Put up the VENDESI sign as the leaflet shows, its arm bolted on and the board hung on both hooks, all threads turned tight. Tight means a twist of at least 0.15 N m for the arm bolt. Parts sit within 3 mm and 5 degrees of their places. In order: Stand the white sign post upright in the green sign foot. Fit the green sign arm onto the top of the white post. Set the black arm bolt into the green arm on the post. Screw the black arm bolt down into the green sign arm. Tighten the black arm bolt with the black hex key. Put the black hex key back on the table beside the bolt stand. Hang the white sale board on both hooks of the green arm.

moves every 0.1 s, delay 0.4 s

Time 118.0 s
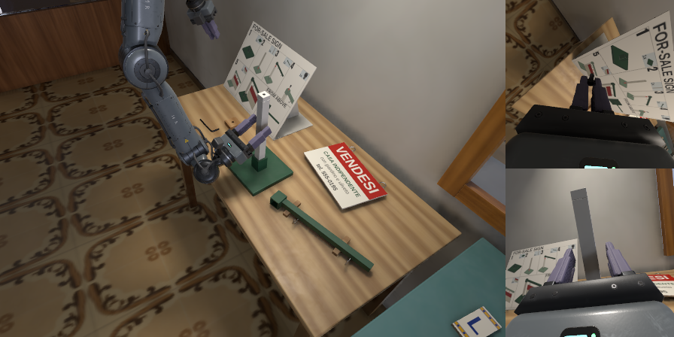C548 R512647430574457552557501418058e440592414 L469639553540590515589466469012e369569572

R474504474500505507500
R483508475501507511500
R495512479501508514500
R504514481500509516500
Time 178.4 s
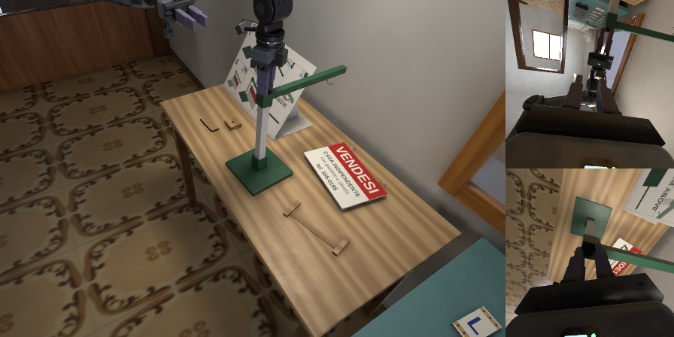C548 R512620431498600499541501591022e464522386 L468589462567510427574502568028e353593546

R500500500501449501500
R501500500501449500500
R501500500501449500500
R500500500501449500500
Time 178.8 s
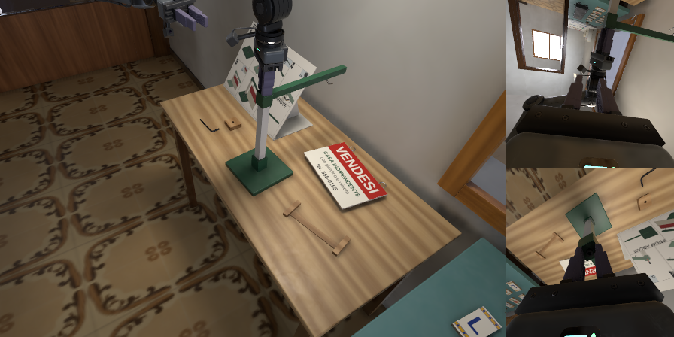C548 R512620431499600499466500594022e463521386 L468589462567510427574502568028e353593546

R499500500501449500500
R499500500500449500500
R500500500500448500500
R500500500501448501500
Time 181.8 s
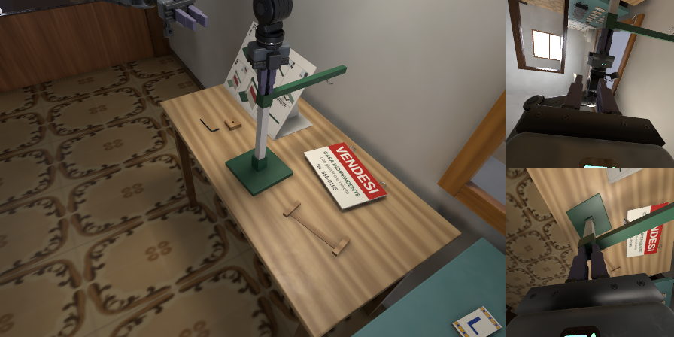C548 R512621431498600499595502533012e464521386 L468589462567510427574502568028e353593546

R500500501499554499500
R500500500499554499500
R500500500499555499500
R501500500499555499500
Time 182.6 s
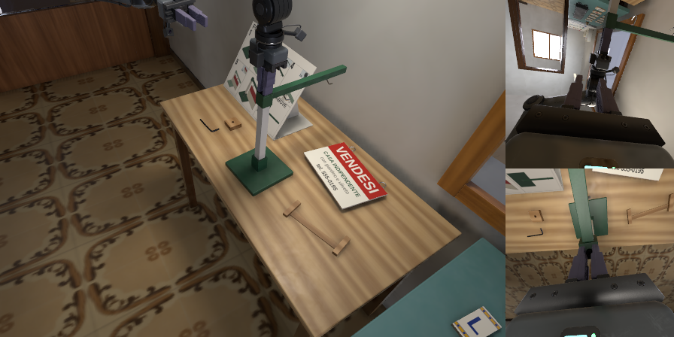C548 R511621431498600499551500414012e464521386 L468589462567510427574502568028e353593546

R500500500499555499500
R500500500499555500500
R500500500499554500500
R500500500499554500500
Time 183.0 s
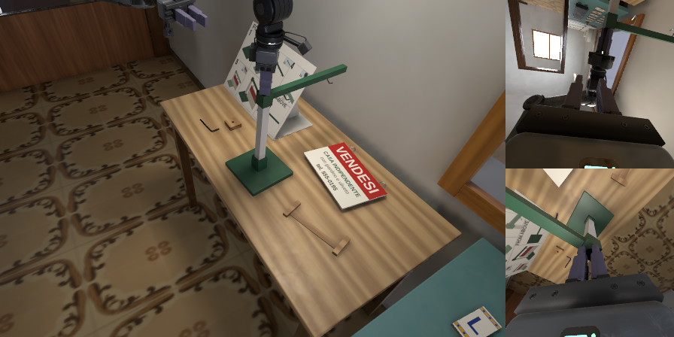C548 R512621431498600499472499404012e464522386 L468589462567510427574502568028e353593546

R500500500499554500500
R500500500499555500500
R500500500499555500500
R500500500499555500500
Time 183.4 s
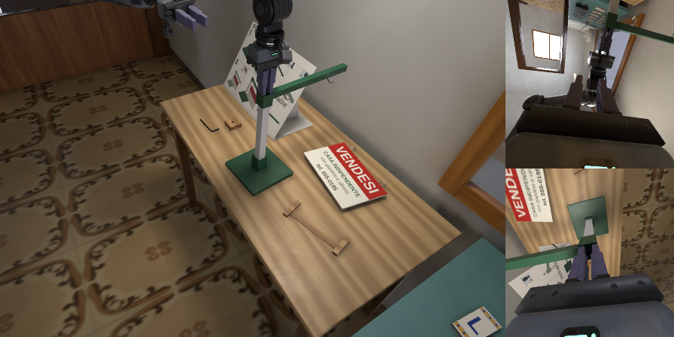C548 R512621431498600500410498456012e463522386 L468589462567510427574502568028e353593546

R500500500499554499500e502496501
R500500500499554499500
R500500500499555500500
R500500500499555500500
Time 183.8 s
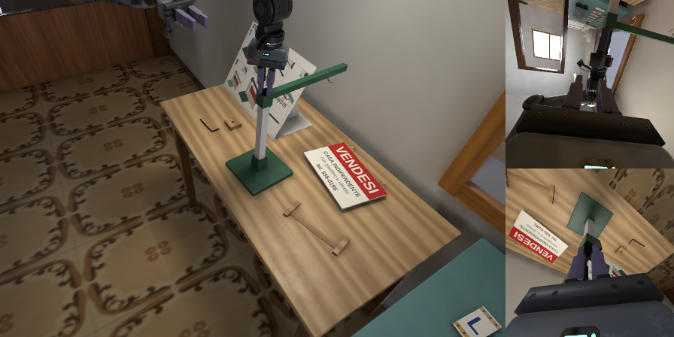C548 R512621431498600500407498536013e463522386 L468589462567510427574502568028e353593546

R500500500499555500500
R500500500499552500500
R500500500499539500500
R500500500500525499500
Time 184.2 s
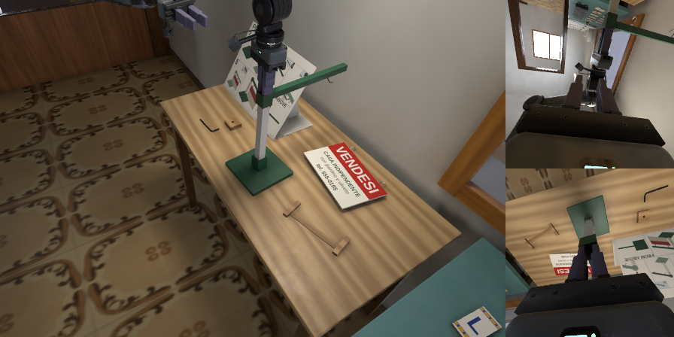C548 R512621431498600499463500593013e464521386 L468589462567510427574502568028e353593546

R500500500500512499500
R500500500500504500500
hold
hold
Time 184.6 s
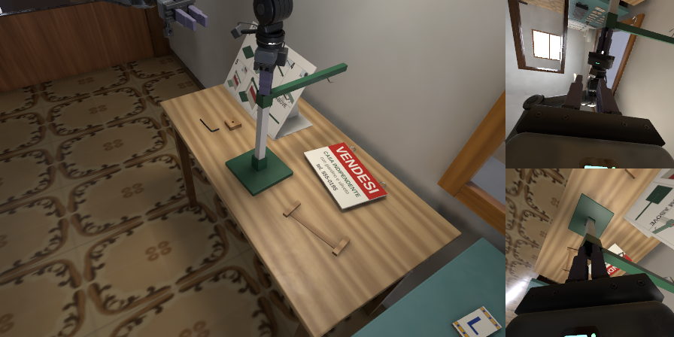C548 R512621431498600499534502594012e464522386 L468589462567510427574502568028e353593546

R500500500500500500514
hold
hold
hold
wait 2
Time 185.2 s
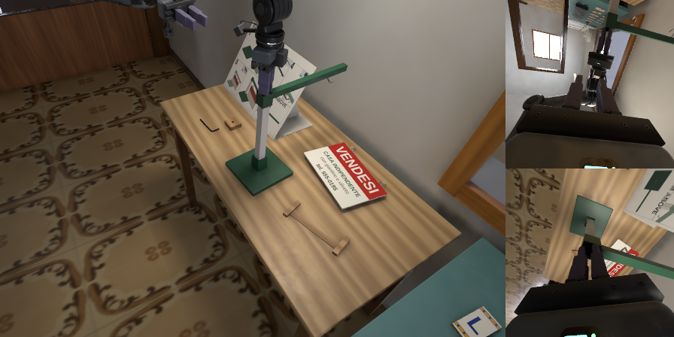C548 R512621431498600499544501590012e464522386 L468589462567510427574502568028e353593546

R500495500 L498502505501499500500
R500485500 L495506514502496500500
R500476501501497500504 L491511526504492500500
R499473502502490500500 L487516538506489500500
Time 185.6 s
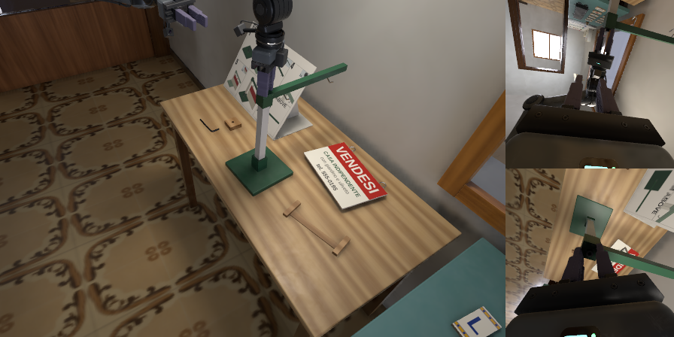C548 R512621431498600499544501590026e464522386 L468589462567510427574502568028e353593546

R497475503502485499500 L484519546507487500500
R494481505502483499500 L483520549506487501500
R491488506502482499500 L483520548505488502500
R490492507502481498500 L483519548505488503500
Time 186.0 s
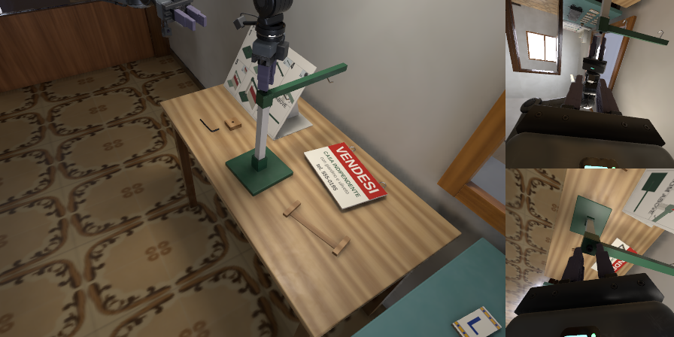C548 R512615431499600500542501591026e463518385 L466592468572513431569499572028e347592548

R488496509502481498500 L482519548505488503500e467486510
R486500510501482499500 L481518548504489504500e469485510
R485503511500482498500 L480518548504490504500e472486512
R485506512501482498500 L480518548504490505500
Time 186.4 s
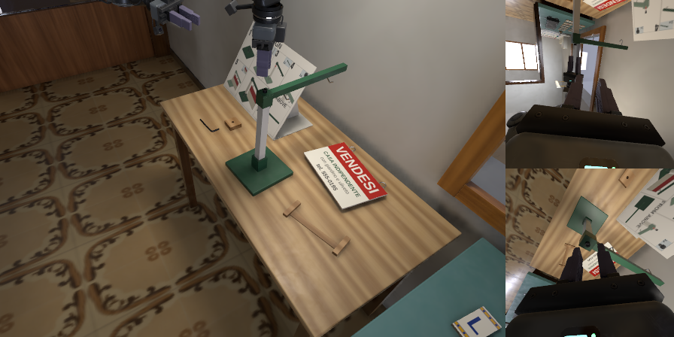C548 R509606433500600502518498598030e461510384 L460600489583519447555493583028e332589556

R484509512501481498500 L480518548503490506500
R483511514500481498500 L480517547503490506500
R482514515500482498500 L479517548504491507500
R482516515500482498500 L478517548503491508500
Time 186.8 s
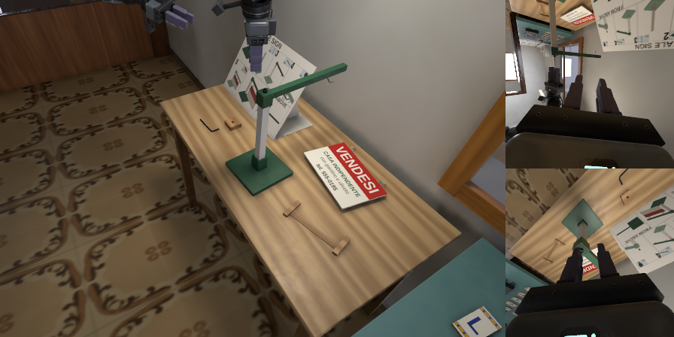C548 R504606437502600504490496599030e459507383 L452608511589527463541489591028e318583562

R482517515499482499500 L478516547503491508500
R482520516499481499500 L478516547503492509500
R482522517499481498500 L477515547503493509500
R482523518499482498500 L477515548504492510500
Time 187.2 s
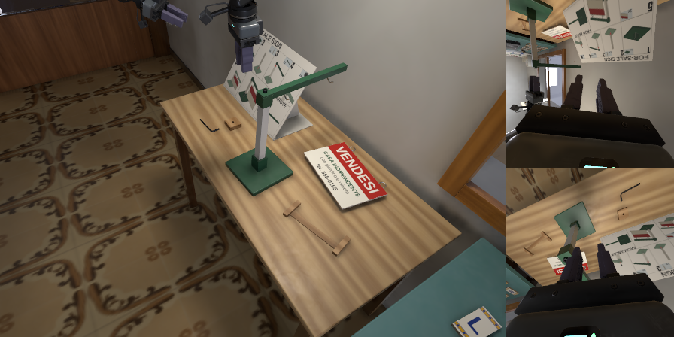C548 R496611444504600505462496592030e460509383 L444616532590537478529487595028e309576569

R481524517499482499500 L476515547504493511500
R482525517499482499500 L476515547503493512500
R483526518499481499500 L475515548503493512500
R483528518499481499500 L474514547504494513500
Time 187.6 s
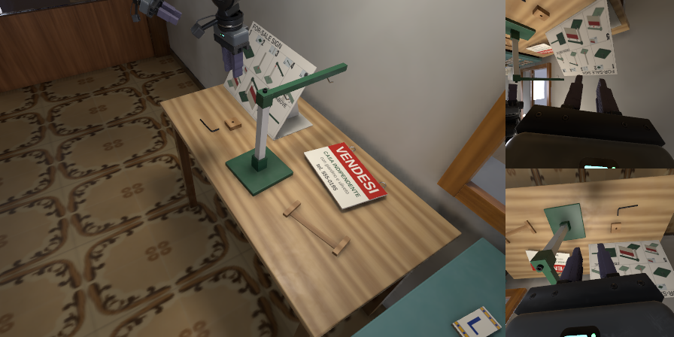C548 R489619451505600505437499578030e462519385 L434623554586550491519485597028e302569577

R483529517499482499500 L473514546504495514500
R484529518499482500500 L474513547504495514500
R485529518499482500500 L473513547505496515500
R485530518499482499500 L473512547505497516500
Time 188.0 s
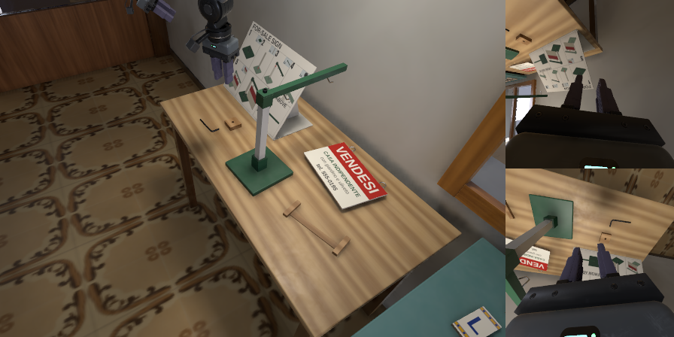C548 R481630459505600505418501557030e463533388 L424630575577564503511482598028e298562586

R485531517499481499500 L476511541504497514500
R485531518499481500500 L481509532503498511500
R486530516498481500500 L488506519502499507500
R488530516498482500500 L495502508
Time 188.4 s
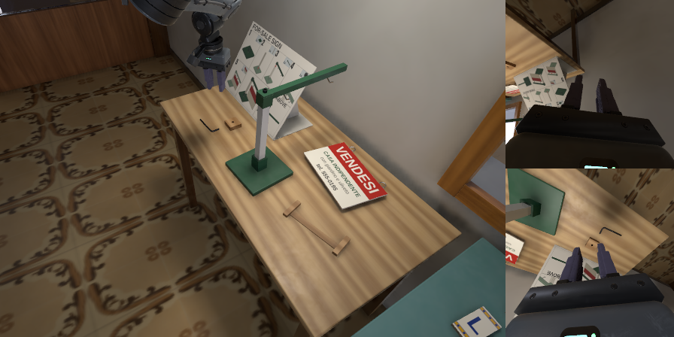C548 R474643467504600505405502532030e462548394 L413636596561578513509477597028e298555598

R488531516499482500500 L499500501
R489530516499481500500
R490529515499481500500 L501500500
R491528514499481500500
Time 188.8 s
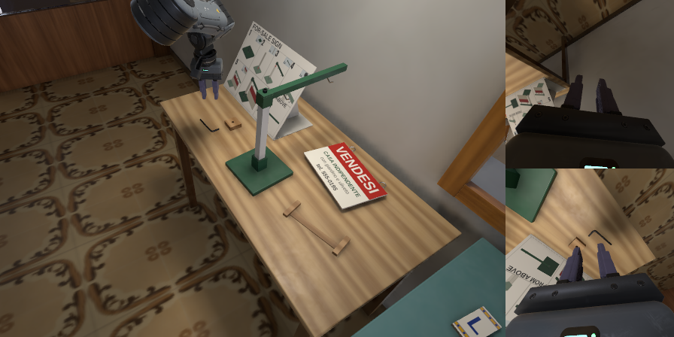C548 R468657475503600503400503503030e461560402 L405639611547586519510473596028e300550608

R491528513499481501500
R492526512499482501500
R495521509499484501500
R497515505499487500500
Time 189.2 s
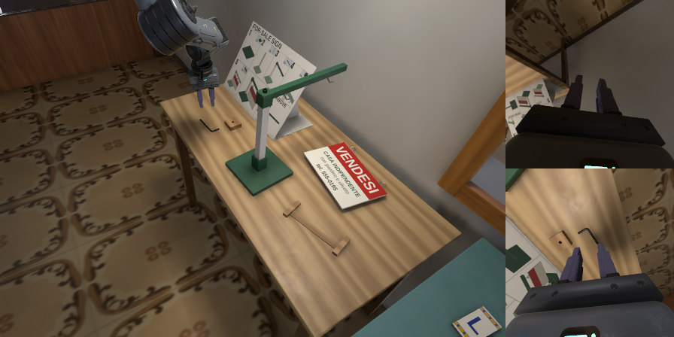C548 R464671482502600502403502475030e459569410 L405639611547586519510473596028e300550608

R499509502500492500500
R499503501500497500500
hold
hold
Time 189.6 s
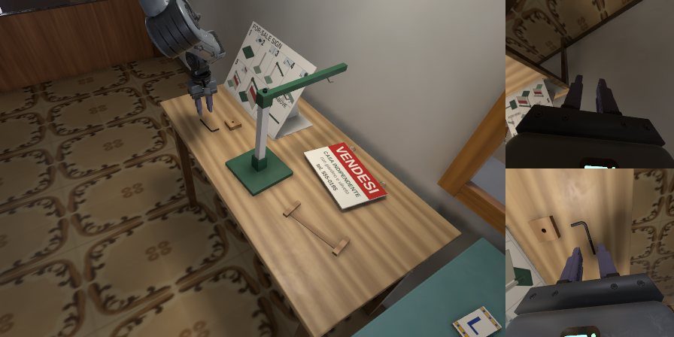C548 R460682487500600500414500450030e460575419 L405639611547586519510473596028e300550608

hold
R500511499
R500521500
R500525501e499506512
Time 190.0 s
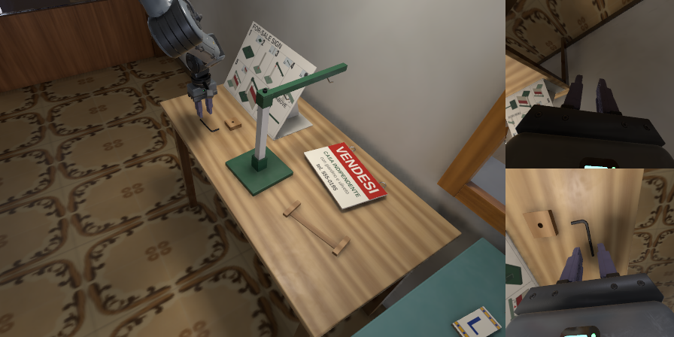C548 R460684488500600500418500443030e460575421 L405639611547586519510473596028e300550608

R500524501
R501518500
R500512499
R500508500
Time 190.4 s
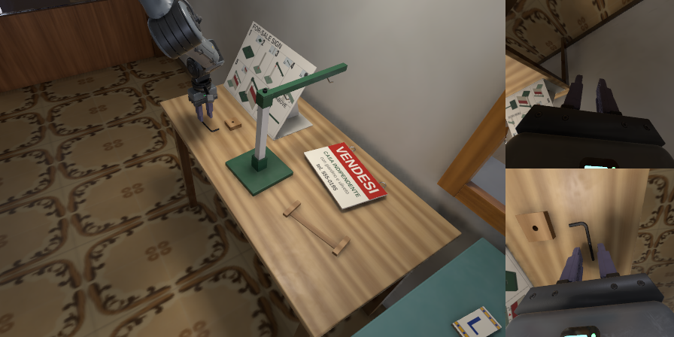C548 R460690488500600500417500444030e459577422 L405639611547586519510473596028e300550608

R500505500
R500503500
R500502500
R500502500
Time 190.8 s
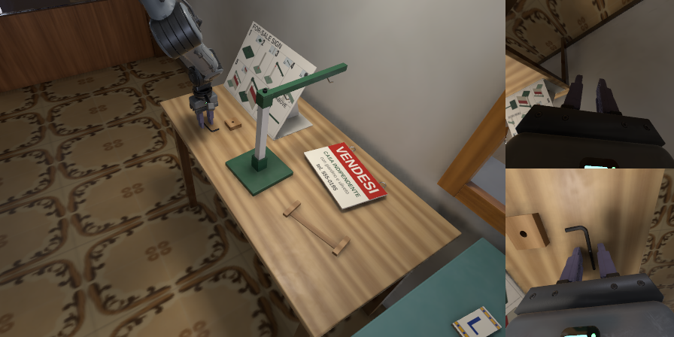C548 R460698488500600500417500444030e459579427 L405639611547586519510473596028e300550608

hold
R500501500
hold
hold
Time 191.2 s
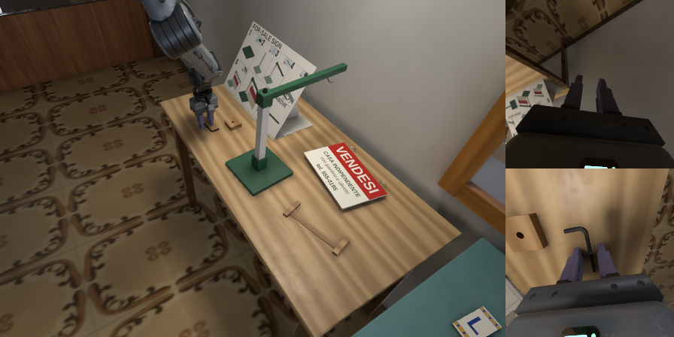C548 R460699488500600500417500444030e458580428 L405639611547586519510473596028e300550608

hold
R500500500500500500470
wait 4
R500500500
hold
hold
hold
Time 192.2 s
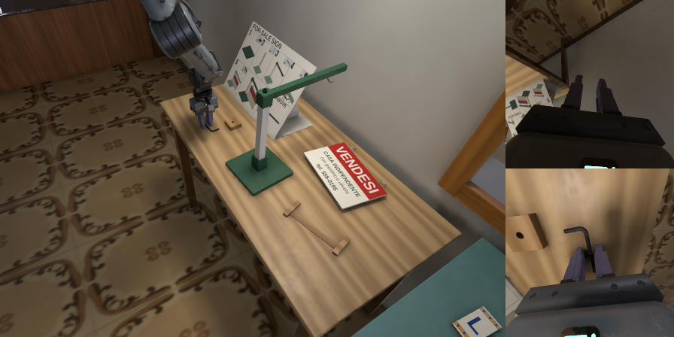C548 R460699488500600500417500444015e458580428 L405639611547586519510473596028e300550608

hold
R500490500
R500479500500501501500
R500475500503504503500
R500476501506508505500
R499481501508511506500
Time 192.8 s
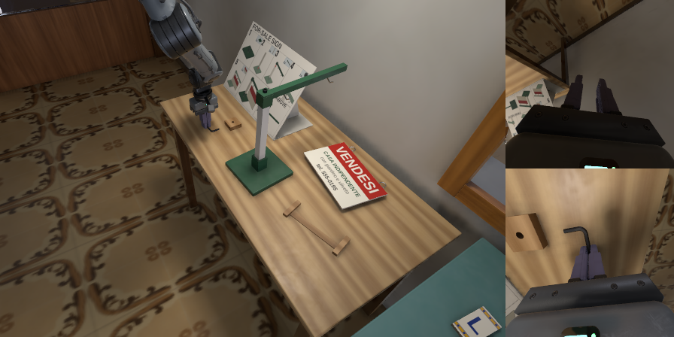C548 R460699488500600500417500444006e458580428 L405639611547586519510473596028e300550608

R498486500510513507500
R498487500511514508500
R498487499510513509500
R500486499510513509500
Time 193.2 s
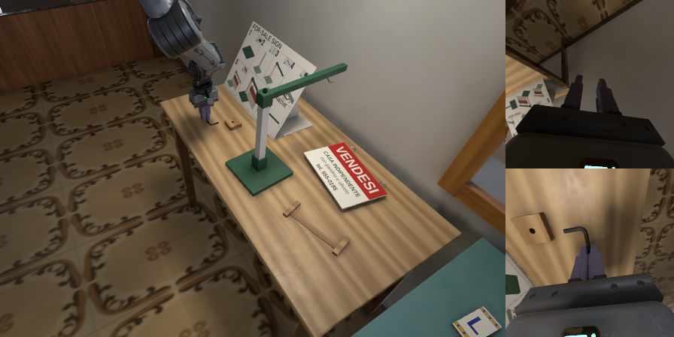C548 R460689488497600505414499449006e459576421 L405639611547586519510473596028e300550608

R500485498511513508500
R500484497511513508500
R500484496510513509500
R501483496510512509500
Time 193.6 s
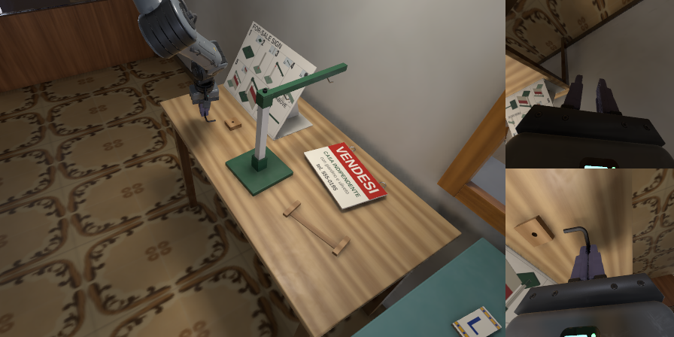C548 R459683488488597522406496467006e458571412 L405639611547586519510473596028e300550608

R501483495510512509500
R501482494510513509500
R502481494511513509500
R503481493511512509500
